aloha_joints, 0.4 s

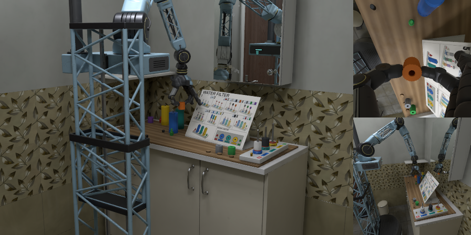R joints -27 52 -19 116 61 19 -22, 629 121 1071, 6 5 -100, 93 -37 3, 30, tips 0 -28 157, 30 95 176, 0 25 159, -30 108 170. Torso joints 854. Base. Camera -1349 -1188 1493, 81 55 -20, 56 -83 0
[-0.476, 0.906, -0.337, 2.025, 1.062, 0.339, -0.379, 0.20, 0.000, -0.028, 0.157, 0.030, 0.095, 0.176, 0.000, 0.025, 0.159, -0.030, 0.108, 0.170, 0.854, 0.000, 0.000, 0.000]

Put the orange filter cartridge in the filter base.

[-0.365, 0.887, -0.396, 2.078, 1.158, 0.354, -0.282, 0.10, 0.000, -0.023, 0.155, 0.030, 0.096, 0.176, 0.000, 0.017, 0.156, -0.030, 0.108, 0.170, 0.854, 0.000, 0.000, 0.000]
